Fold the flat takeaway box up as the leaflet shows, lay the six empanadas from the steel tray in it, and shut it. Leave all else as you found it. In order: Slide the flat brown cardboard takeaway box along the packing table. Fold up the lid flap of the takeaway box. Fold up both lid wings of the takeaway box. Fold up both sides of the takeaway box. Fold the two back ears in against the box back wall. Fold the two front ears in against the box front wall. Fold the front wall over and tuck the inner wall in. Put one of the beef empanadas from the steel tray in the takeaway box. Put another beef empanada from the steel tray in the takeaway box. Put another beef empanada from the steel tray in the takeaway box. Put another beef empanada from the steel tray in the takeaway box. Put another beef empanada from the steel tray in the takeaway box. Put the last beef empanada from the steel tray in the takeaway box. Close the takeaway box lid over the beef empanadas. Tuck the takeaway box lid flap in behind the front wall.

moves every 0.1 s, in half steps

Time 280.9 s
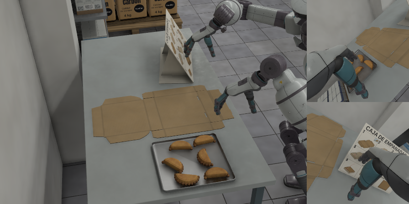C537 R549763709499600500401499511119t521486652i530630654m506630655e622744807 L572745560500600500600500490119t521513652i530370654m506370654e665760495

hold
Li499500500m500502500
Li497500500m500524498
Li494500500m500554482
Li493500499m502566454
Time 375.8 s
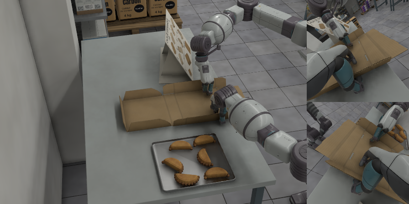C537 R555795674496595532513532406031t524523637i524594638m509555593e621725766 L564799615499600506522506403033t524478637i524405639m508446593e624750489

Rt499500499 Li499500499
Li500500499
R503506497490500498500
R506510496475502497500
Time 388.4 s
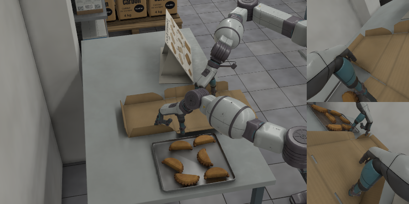C537 R550793647499600500419499442072t522495653i521621655m509554593e621725766 L504788586491599504592510462076t521507653i522377655m508446593e618738495

R500518506 L502512522e492500510
R499510504498498499500 L492506531500498500500
R501506503 L484500543
R499506502 L484500554t503498501
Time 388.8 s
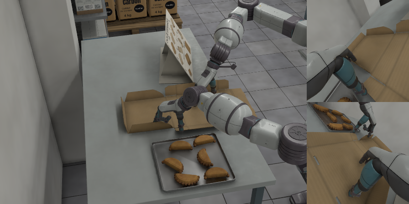C537 R550794648499600499420499441074t521493653i521621655m509554593e622725767 L502788592491600503592510462076t519508653i522377655m508446593e615738499

L489500556
Rt500503501i501500500 L503498555501498503500t506497501e480496529
L518498554e489494517
Rt500504501 L535498543t510498501
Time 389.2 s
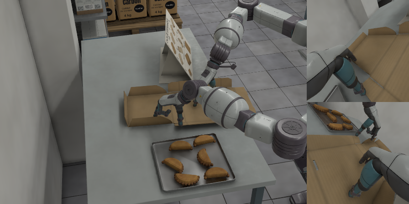C537 R550794648499600499420499441074t521493653i521620655m509554593e622725767 L504787603490599503592510462074t516506653i522377655m508446593e611737505

Rt501505501 L545498532t511499501
L547498516t512500501
Ri501501500 L543500506
Rt501505501 L532502499t511500500
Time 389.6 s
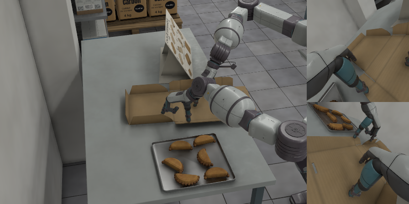C537 R550794648499600499420499441073t521494653i522621655m509554593e622725767 L513786605490599503592511462073t527505654i522377655m508446593e613737502

Rt501505500 L519500496t504502499
Rt501505500 L508500497t500502499
Rt501505500 L503502499t497502499
Lt495502500
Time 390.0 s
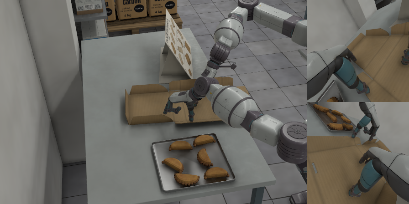C537 R550794648500600499420499441072t521495653i522621655m509554593e622725767 L515786605490599504592511463074t529506653i522377655m508446593e614738500

Lt494502500
Rt501504501 Lt494502500
L498498499t494501499
Ri499500499 L493476502t496500499e497478501
